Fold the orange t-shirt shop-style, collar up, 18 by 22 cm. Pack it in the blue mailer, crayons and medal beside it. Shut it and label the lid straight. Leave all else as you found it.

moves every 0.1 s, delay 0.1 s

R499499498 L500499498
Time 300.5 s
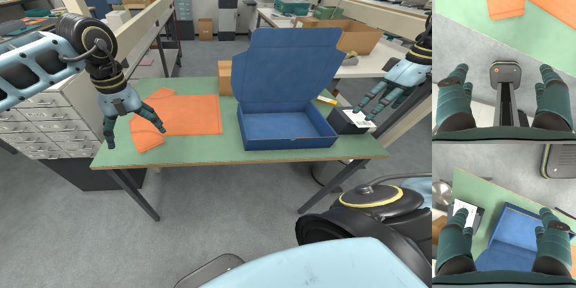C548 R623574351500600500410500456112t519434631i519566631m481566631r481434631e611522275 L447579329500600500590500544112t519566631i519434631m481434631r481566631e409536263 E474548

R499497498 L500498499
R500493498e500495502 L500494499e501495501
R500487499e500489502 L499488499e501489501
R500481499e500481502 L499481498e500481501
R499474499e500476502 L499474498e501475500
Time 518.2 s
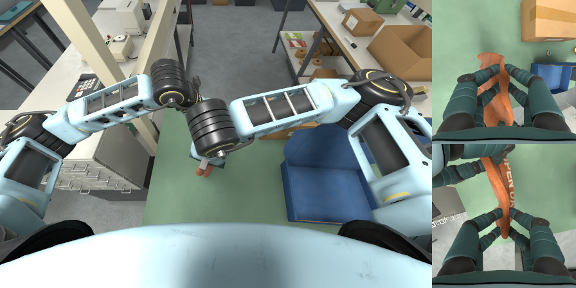C560 R497605299495596526594513470004t518492631i519512632m481509632r481490630e573559305 L499604327536589526593464493002t519507631i519488631m481491631r481509632e409575292 E500560

hold
hold
hold
hold
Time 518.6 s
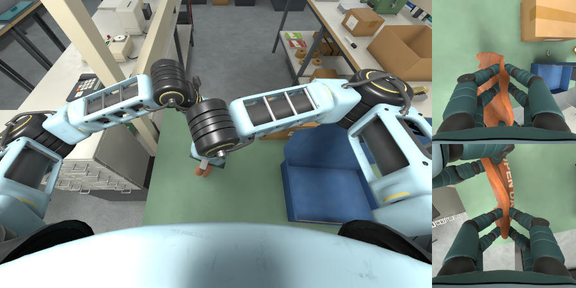C560 R497605299495596526594513470004t518492631i519512632m481509632r481490630e573559305 L499604327536589526593464493002t519507631i519488631m481491631r481509632e409575292 E500560

hold
B498499500
B490494500
B478485500
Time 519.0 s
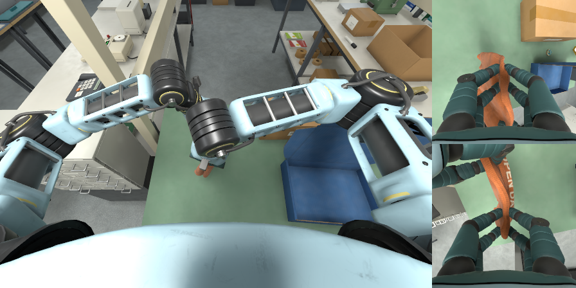C560 R498605298495597526594513470004t518492631i519512632m481509632r481490630e574559304 L499605326536589526593464493002t519507631i519488631m481491631r481509632e409575291 E500560

B466477500
B458471500
B456470500
B460472500
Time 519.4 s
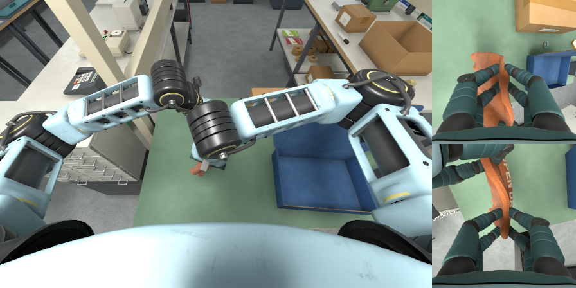C560 R498605298495596526594514470004t518492631i519512632m481509632r481490630e573559306 L499604326536589527593465493002t519507631i519488631m481491631r481509632e408575293 E500560

R498501503500500500500 B468479500
B481487500
B493494500
B500494500
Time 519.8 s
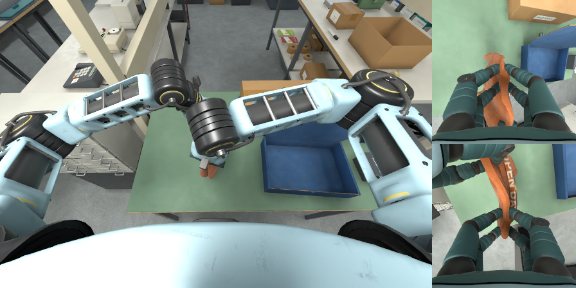C560 R497605300494596527594514470004t518492631i519512632m481509632r481490630e572559307 L499604328536589527593465493002t519507631i519488631m481491631r481509632e407575295 E500560

B501486500
R502499498 B500476500
B499467501
L508498495 B498459500
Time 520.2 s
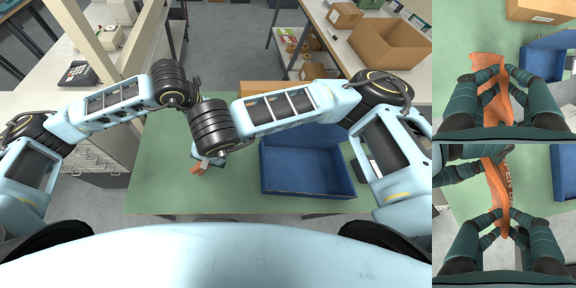C560 R498605298495596526595513470004t518492631i519512632m481509632r481490630e576559304 L500604326537589526593464493002t519507631i519488631m481491631r481509632e411575292 E500560

B497452500
B497446500
B498441501
B498438501
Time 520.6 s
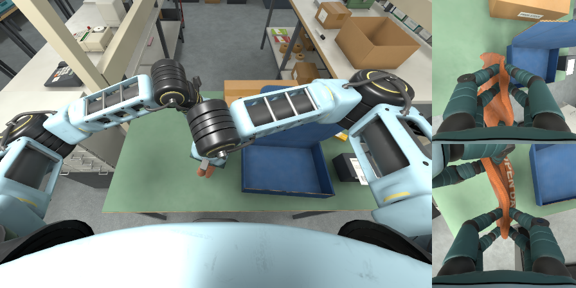C560 R498605299495596526595513470004t518492631i519512632m481509632r481490630e571559305 L500604327536589526593464493002t519507631i519488631m481491631r481509632e406575293 E500560

B497435501
B497434500
B498434500
B498435500
